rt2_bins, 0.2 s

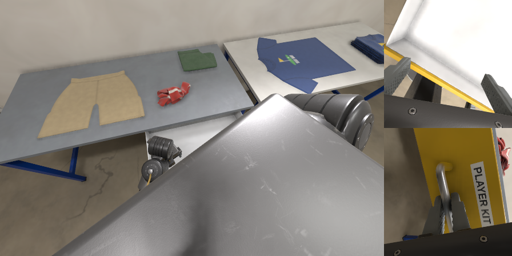R 122 -200 700, 94 -8 -32, 31 -13 94, 12. L 311 -61 872, 0 0 -100, 0 -100 0, 110. Base. Head -37 61. Camera 102 -40 1545, 38 -29 -88, -61 -79 0

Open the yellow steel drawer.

0 127 128 128 128 128 128 255 128 128 128 128 128 128 0 128 128 128 128 128
